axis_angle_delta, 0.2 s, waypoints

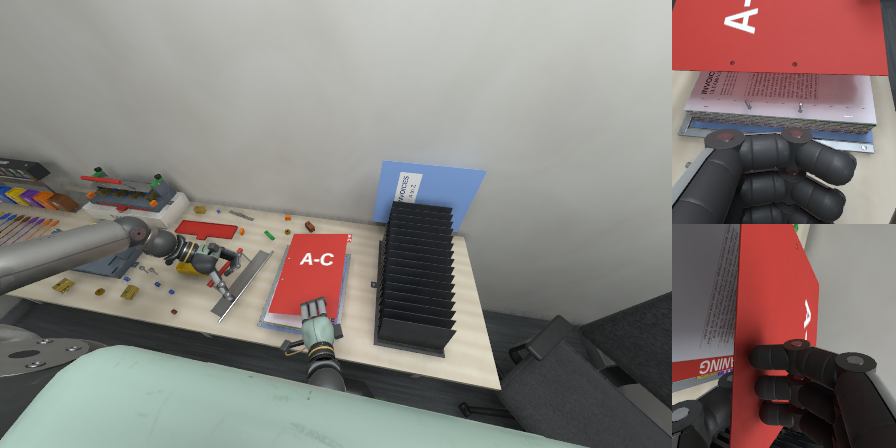R 357 119 157, 86 33 -38, 28 31 91, 0, tips 0 -23 145, 23 -12 128, 0 -12 128, -23 -12 128. L 420 367 154, 15 -76 -64, -99 -8 -14, 55, tips 0 94 133, 23 22 98, 0 22 98, -23 22 98. Base. Head 10 50. Camera 128 17 797, 63 11 -77, 17 -98 0

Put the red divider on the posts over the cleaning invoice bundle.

right position: -1.1 0.2 -2.5; rotation: 0.56 0.51 -0.65 3.8; thumb: 0.0 3.1 -1.5; index: 0.0 -0.7 -0.3; middle: 0.0 -0.8 -0.6; ring: 0.0 -0.8 -0.4
left position: 0.0 0.0 0.0; gripper: 5.4; index: 0.0 0.0 0.1; middle: 0.0 0.0 0.0; ring: 0.0 0.0 0.0
